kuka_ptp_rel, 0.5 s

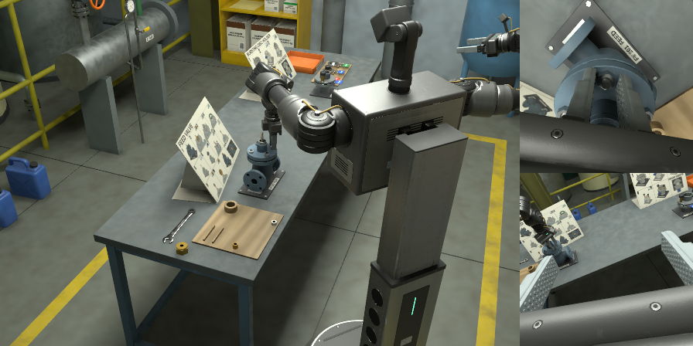R joints 91 125 -63 123 -35 38 -82, 334 -521 1393, 82 49 -29, 50 -87 -4, 110. L joints 93 1 -128 58 -58 21 -132, 633 114 975, 0 0 -100, -97 25 0, 23. Torso joints 870. Base. Camera -1101 979 2118, 76 -35 -55, -42 -91 0

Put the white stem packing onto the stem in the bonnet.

R: PTP_REL {A1 0.02, A2 0.04, A3 0.23, A4 0.28, A5 -0.03, A6 -0.13, A7 0.24}
L: PTP_REL {A1 6.31, A2 7.73, A3 7.03, A4 16.19, A5 -4.08, A6 -6.73, A7 13.18}
L: GRIP(26.4)
